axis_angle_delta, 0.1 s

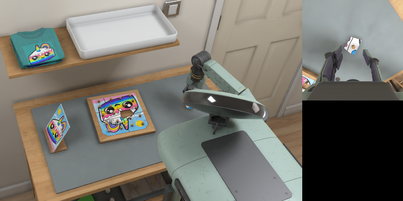R 662 -259 72, 0 0 -100, -76 -65 0, 59. Base. Camera -505 615 1463, 62 -34 -71, -40 -91 9

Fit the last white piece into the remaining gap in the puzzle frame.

position: 0.0 -0.5 -1.0; rotation: -1.00 0.08 0.06 0.3
